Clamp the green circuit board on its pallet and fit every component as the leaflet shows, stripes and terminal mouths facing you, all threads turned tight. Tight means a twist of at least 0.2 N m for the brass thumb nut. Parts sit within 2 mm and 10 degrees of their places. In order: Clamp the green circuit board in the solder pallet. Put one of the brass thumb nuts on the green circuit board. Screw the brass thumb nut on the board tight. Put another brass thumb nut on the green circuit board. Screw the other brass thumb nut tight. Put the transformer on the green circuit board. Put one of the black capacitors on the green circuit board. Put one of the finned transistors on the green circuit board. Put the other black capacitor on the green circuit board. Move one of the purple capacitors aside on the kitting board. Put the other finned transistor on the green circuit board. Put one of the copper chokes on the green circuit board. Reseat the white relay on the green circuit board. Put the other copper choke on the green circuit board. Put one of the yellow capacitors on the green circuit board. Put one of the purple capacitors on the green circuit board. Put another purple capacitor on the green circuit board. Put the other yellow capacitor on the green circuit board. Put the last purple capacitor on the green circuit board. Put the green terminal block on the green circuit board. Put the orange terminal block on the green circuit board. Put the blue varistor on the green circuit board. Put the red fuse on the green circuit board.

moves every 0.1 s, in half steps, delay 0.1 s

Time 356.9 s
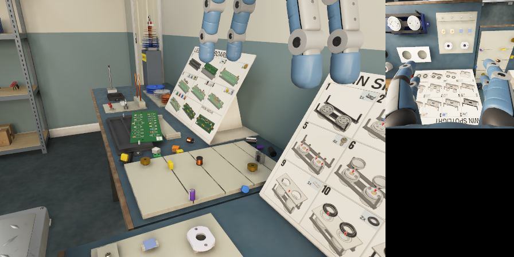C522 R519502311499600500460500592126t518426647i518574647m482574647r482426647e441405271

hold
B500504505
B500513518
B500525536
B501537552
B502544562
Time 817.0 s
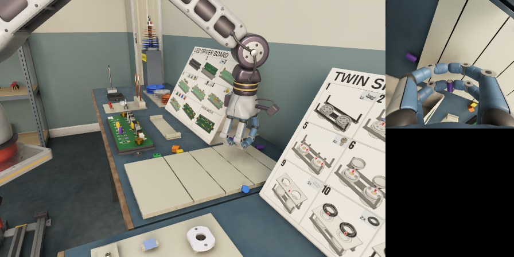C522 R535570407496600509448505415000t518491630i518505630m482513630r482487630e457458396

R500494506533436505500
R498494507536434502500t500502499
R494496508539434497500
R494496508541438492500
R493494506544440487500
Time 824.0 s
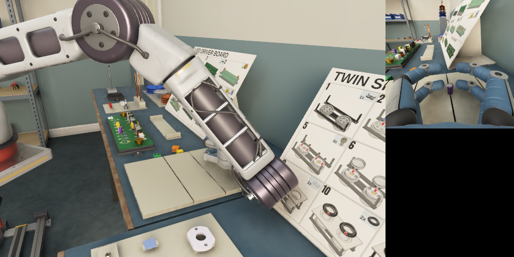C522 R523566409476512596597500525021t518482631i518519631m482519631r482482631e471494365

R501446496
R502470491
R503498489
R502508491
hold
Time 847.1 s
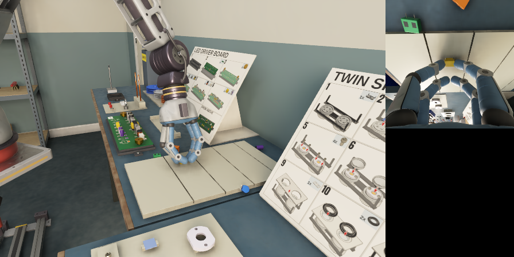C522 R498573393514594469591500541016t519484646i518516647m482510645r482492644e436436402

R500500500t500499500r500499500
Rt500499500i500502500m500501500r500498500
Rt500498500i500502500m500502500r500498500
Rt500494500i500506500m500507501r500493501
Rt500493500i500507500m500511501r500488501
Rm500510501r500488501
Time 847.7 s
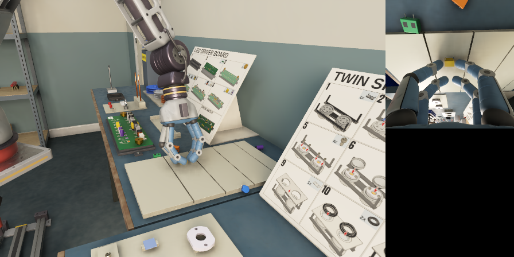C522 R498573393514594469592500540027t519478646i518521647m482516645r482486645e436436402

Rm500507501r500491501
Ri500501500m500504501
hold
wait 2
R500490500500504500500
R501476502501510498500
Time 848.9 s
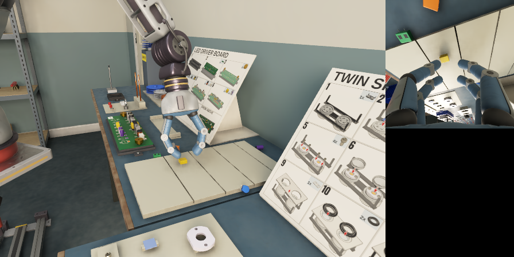C522 R499568394514595471599488509032t519476646i518524647m482523646r482477646e433434401

R511492501515576481500
R508494500515576481500
R508494498516576483500
R507494496517576485500
R505494496517576485500
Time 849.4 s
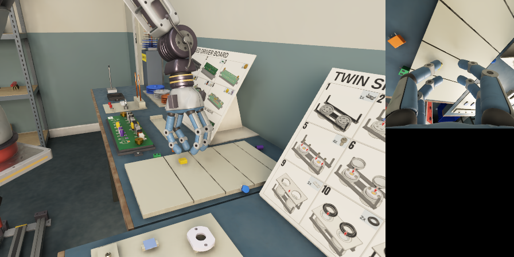C522 R501566394511597477577477441031t519476646i518524647m482523646r482477646e433434399

R503496495515576485500
R504496493515576487500
R502498493516578489500
R500498494514578490500
R498500492514578492500
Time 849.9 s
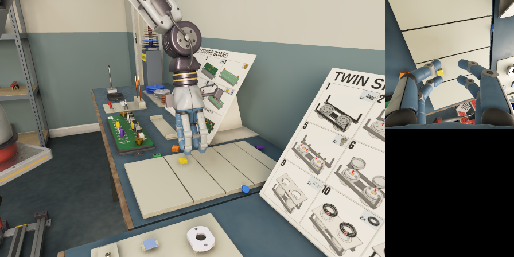C522 R502565393508598484509483402031t519476646i518524647m482523646r482477646e433434396

R495500491514578492500
R494500493513578494500
R492500494513576496500
R492502494512574497500
R491502496510570497500
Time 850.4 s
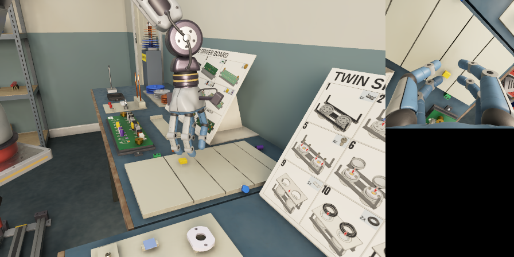C522 R501565391505599491442496419031t519476646i518524647m482523646r482477646e433433393

R492504500510562499500
R491504498508552500500
R492508500506538500500
R494512502504524501500
R498512501502514501500
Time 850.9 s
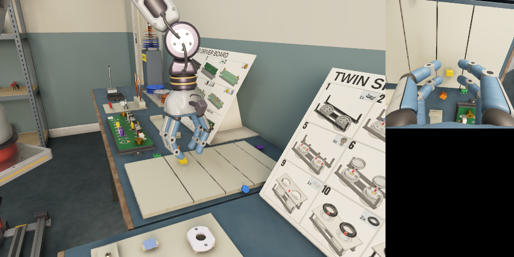C522 R499566391502600496411500455031t519476646i518524647m482523646r482477646e433434391

hold
hold
hold
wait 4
R501506502500502500500
R501510502500504500500
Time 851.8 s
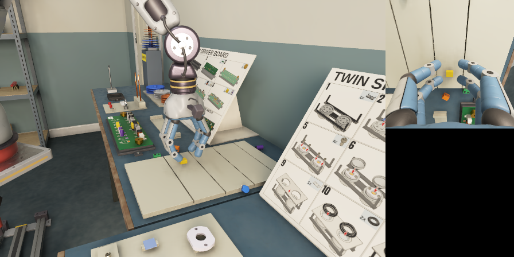C522 R499567391502600497409500458031t519476646i518524647m482523646r482477646e434434391

R500512500500504500500
R500512500500504500500
R500512500
R500512500
R500512500
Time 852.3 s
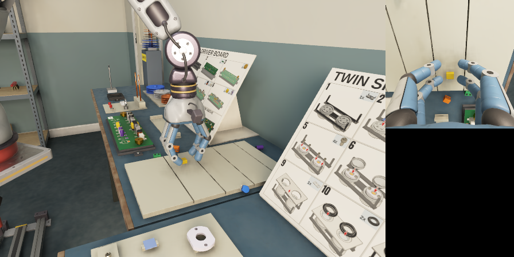C522 R499570391502600497408500461031t519476646i518524647m482523646r482477646e436436391

R500512500500502500500
R500512500
R500512500
R500510500
R500508500
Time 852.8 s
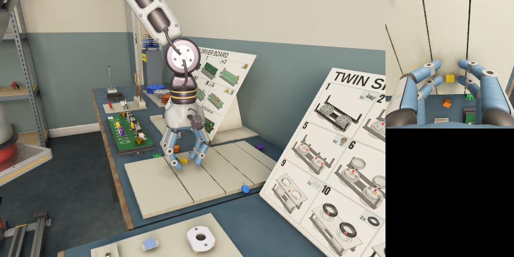C522 R499574391501600497408500462031t519476646i518524647m482523646r482477646e438437391

R500506500
R500504500
R500500500
hold
Rm500501501
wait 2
Rm500501500
hold
Rt500502500i500498500m500498500r500501500
Rt500505500i500494500m500494500r500504500
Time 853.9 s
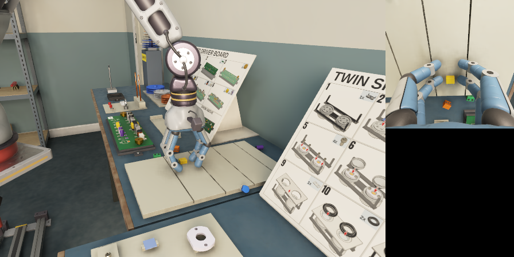C522 R499574391501600497408500462031t519476646i518524647m482523646r482477646e438438391

Rt500508500i500491500m500491500r500508500
Rt500507500i500495500m500495500r500510500
Ri500495500m500495500r500504500
Rm500499500r500499500
Rt500502499i500494498m500494498r500504498
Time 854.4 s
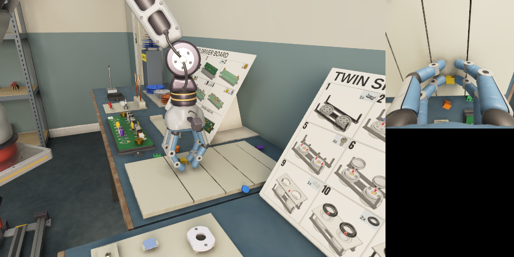C522 R499574391501600497408500462014t519485646i518515647m482516647r482483647e438438391

Rt500505498i500491496m500489496r500510496
Rt500507497i500489495m500486495r500514495
hold
Rm500488495
hold
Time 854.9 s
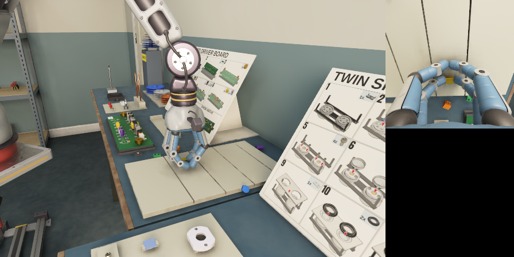C522 R499574391501600497408500462000t519491644i518505642m482515646r482484646e438438391

Rt500498501i500503502m500493498r500507498
Rt500495502i500506503m500496499r500504499
R500502500t500498501i500503502m500494498r500507498
Rt500503498i500497498m500489495r500512495
Rt500505498i500494497m500487495r500513495
Rm500488495
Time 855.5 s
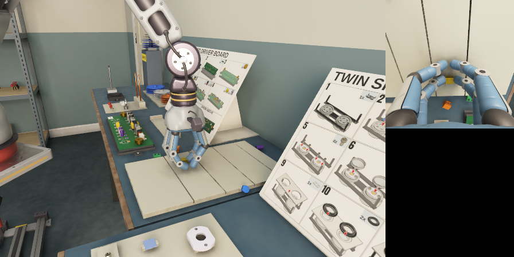C522 R499574391501600497408500462000t519491644i518506643m482515646r482484646e439438391

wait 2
Rt500495502i500506502m500497499r500504499
hold
Rt500498501i500503501m500494498r500506498
R500502500t500504498i500495498m500488496r500512496
Ri500493497m500487495r500513495
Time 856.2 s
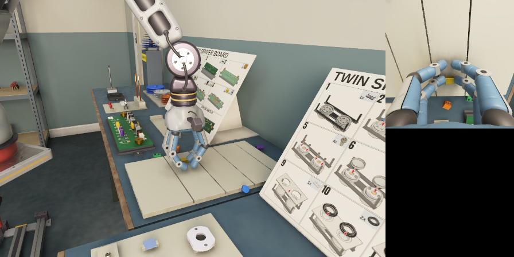C522 R499574391501600497408500462005t519488645i518510644m482515646r482484646e438438391

Rt500504498
Ri500497499
hold
Rt500498501i500503502m500493498r500507498
Rt500495502i500506503m500496499r500504499
Rt500497501i500503501m500494498r500506498
R500500500t500502499i500497498m500489496r500511496
Rt500505498i500494497m500487495r500513495
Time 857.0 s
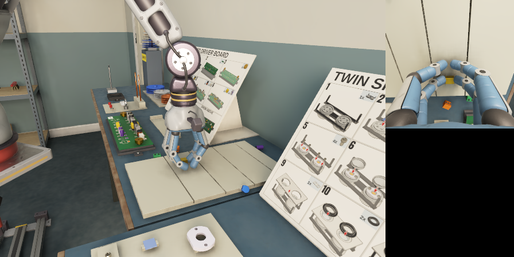C522 R499574391501600497408500462005t519488645i518509644m482515646r482484646e438438391

hold
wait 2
Rt500495502i500506503m500496499r500504499
hold
Rt500498501i500503501m500494498r500506498
Rt500504499i500495498m500488496r500512496
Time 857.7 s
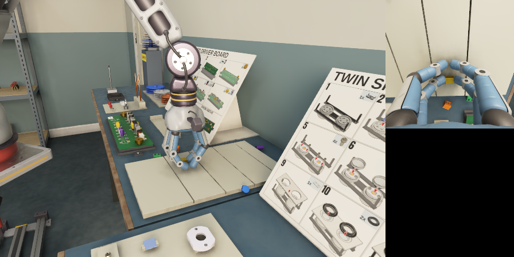C522 R499574391501600497408500462006t519487645i518510645m482515646r482484646e438438391

Rt500505498i500493497m500487495r500513495
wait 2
R500502500i500498499
Rt500496502i500506502m500496499r500504499
hold
Rt500498501i500503501m500494498r500507498
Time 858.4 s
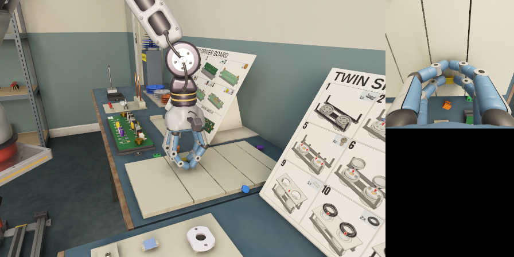C522 R499574391501600497408500462002t519489645i518507644m482515646r482484646e438438391

Rt500504498i500495498m500489496r500512496
Ri500493497m500488495r500513495
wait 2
Ri500498499
Rt500496502i500506503m500497499r500504499
hold
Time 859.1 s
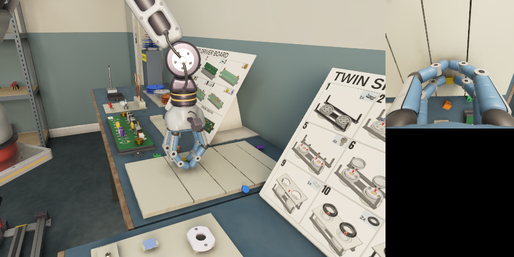C522 R499574391501600497408500462000t519491644i518506643m482515646r482484646e439438391

Rt500498501i500503501m500494498r500506498
Rt500504498i500495498m500488496r500511496
R500494500i500493496m500487495r500513495
R502474499i500495497
R504458499502496499500
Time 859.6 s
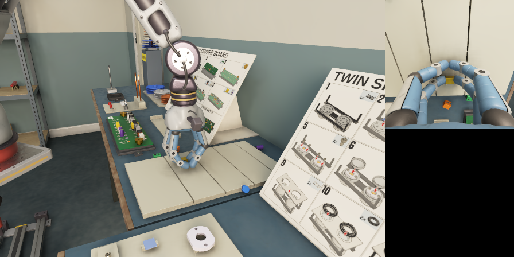C522 R499572391501600497408500462000t519491644i518505642m482515646r482484646e437437391

R508466498513484502500
R510482497523472508500t500496502i500506503m500496499r500504499
R509494495531466506500
R510496497538464502500t500498501i500503502m500494498r500506498
R511496495542464494500t500503498i500495498m500488496r500512496
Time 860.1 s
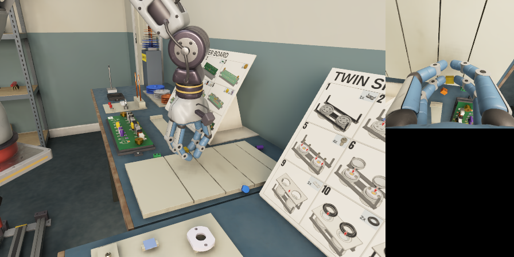C522 R501567391496598518419508442006t519488645i518510645m482515646r482484646e438437385

R512500497543464490500t500505498i500493497m500487495r500513495
R512500497545464481500
R510500497545466477500
R507498496545472468500i500498499
R507500496545476462500t500495502i500506503m500496499r500504499
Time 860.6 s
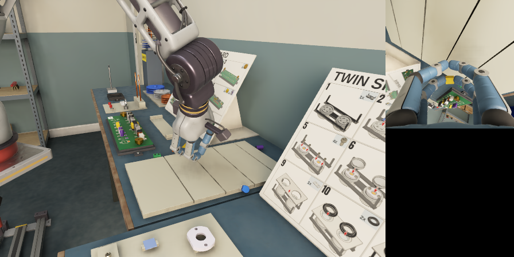C522 R504566392501583555444546432000t519492644i518505643m482515646r482484646e442443372

R507500496543480454500i500506503
R505502496540484451500t500498501i500503501m500494498r500506498
R503500495535488446500t500504498i500495497m500488495r500512495
R503498495529494442500t500505497i500493496m500487495r500513495
R501498496524502437500t500504498
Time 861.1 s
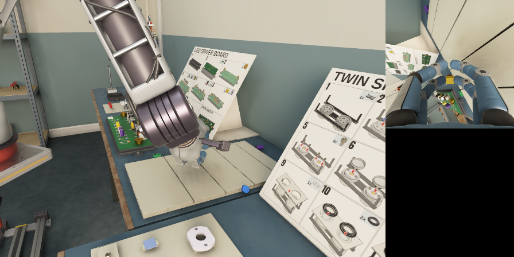C522 R506565391524554581483584449000t519491644i518506643m482515646r482484646e445450359

R499498496517508437500i500497499
R499498496509512437500
R498496499500516435500t500495502i500506503m500496499r500504499
R496498499493520438500
R496496501484524438500t500498501i500503501m500494498r500506498
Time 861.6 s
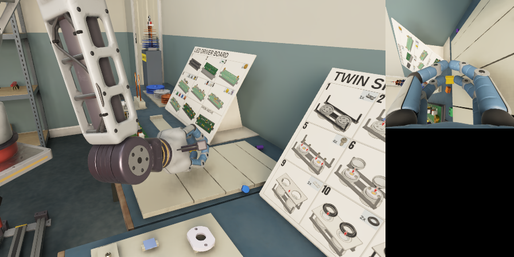C522 R506563391557525579527584453005t519488645i518509644m482515647r482484646e448456352

R496498501473526441500t500504498i500495497m500488495r500512495
R497498505463526444500t500505498i500493497m500487495r500513495
R498498507456526448500
R498500509449526452500
R498502509446522457500
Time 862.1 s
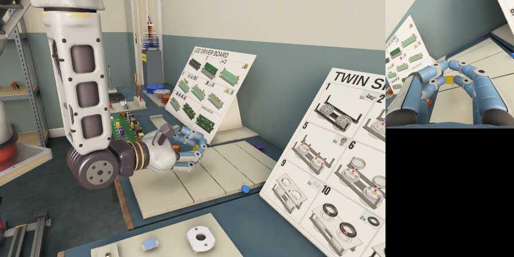C522 R506562391580514558546549426000t519491644i518505643m482515646r482484646e451459355

R499504511448518465500t500496502i500506503m500496499r500504499
R500504508453516472500
R500508508460512478500t500498501i500503501m500494498r500506498
R501518504476506488500t500504498i500495497m500488495r500512495
R502524501490502494500i500493497m500487495r500513495
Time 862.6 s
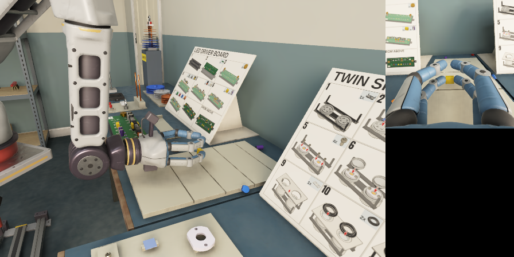C522 R506565392591511541541500409003t519489645i518508644m482515646r482484646e457464364

R502516501
Ri500498499
hold
Rt500496502i500507503m500496499r500504499
hold
Rt500498501i500503501m500493498r500506498
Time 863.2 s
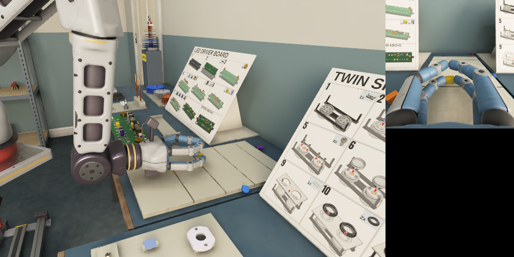C522 R507567393591511541541499409002t519489645i518508644m482515647r482484646e459466364

Rt500504498i500495497m500488495r500512495
Ri500492497m500487495r500513495
Rt500504498
Ri500497499
R500500500498502501500
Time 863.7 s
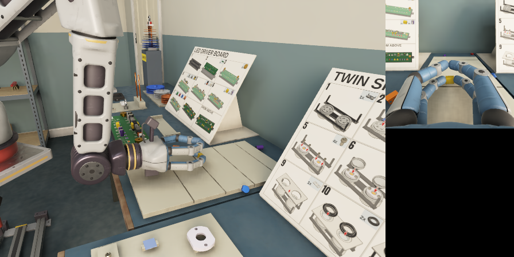C522 R507567393591511541541499409000t519491644i518505643m482515646r482484646e459466364

R502504499499504504500t500496502i500507502m500496499r500504499
R502508499498504509500
R502510499499504511500t500497501i500504501m500495498r500505498
R502510501t500503498i500496498m500489495r500511496
R504508501t500505498i500492497m500487495r500513495
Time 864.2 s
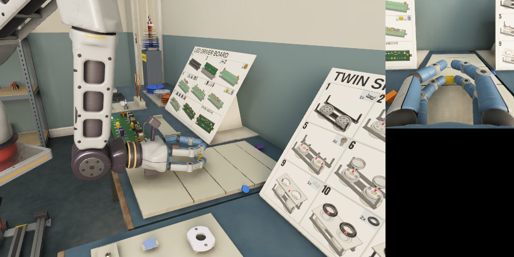C522 R507569393591516538538500408006t519488645i518510644m482515647r482484646e459464366

R502506499i500494498
R500506500m500488495
R500500500t500499501i500501501m500491497r500510497
Rt500495502i500506503m500497499r500504499
Ri500506502
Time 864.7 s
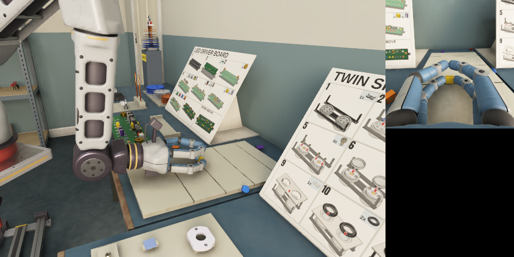C522 R507569393591516538538500408000t519491644i518506643m482515646r482484646e459465366

hold
Rt500499500i500502500
hold
Rm500495499
Rt500504498i500495498m500490496r500510496
Rt500506498i500491497m500487495r500513495
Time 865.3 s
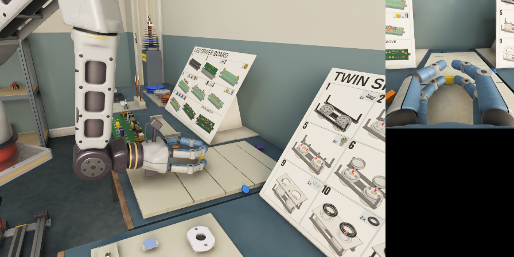C522 R507569393591516538538500408007t519488645i518510644m482515646r482484646e459465366

Rt500505498i500492497
Ri500496498
Ri500498499
R500498500t500495502i500506503m500496499r500504499
R500494500
R500492500t500498501i500503501m500494498r500507498
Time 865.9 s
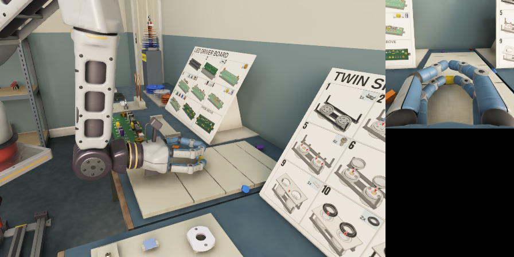C522 R507569393591516538538500408000t519490644i518506643m482515646r482484646e459465366

R500492500t500504498i500495497m500488495r500512495
R500492500t500506498i500493497m500487495r500513495
Rt500504498
hold
Rt500498501i500503501m500493498r500507498
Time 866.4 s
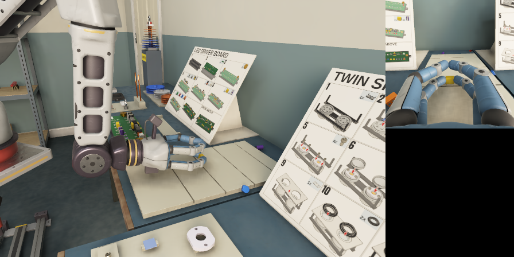C522 R507567392591516538538500408000t519491644i518505643m482515646r482484646e457463366

Rt500495502i500506502m500496499r500504499
Ri500506502
Rt500501500i500499500m500491497r500509497
Rt500505498i500493497m500487495r500513495
Rt500505498i500493497
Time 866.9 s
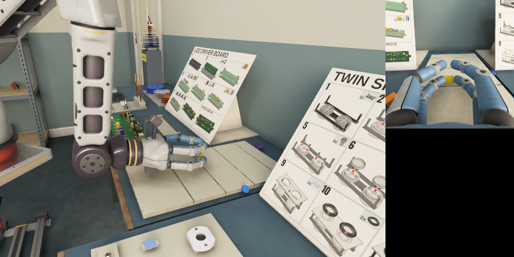C522 R507567392591516538538500408001t519490645i518507644m482515646r482484646e457463366

Ri500496498
R501500502499500502500
R502502501498500513500t500498500i500503501m500493497r500507497
R504504501496500522500t500496502i500507503m500496499r500504499
R504504501497500518500t500498501i500504502m500494498r500506498
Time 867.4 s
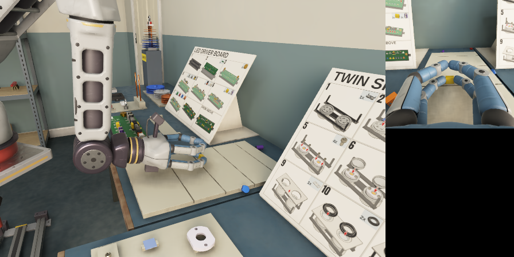C522 R508568393589524537538502408002t519489644i518507644m482515646r482484646e455458368

R502504501t500503499i500497499m500488496r500512496
R502504501t500505498i500493497m500487495r500513495
R502504501
R500504500t500501499
Rt500498501i500503501m500493497r500507498
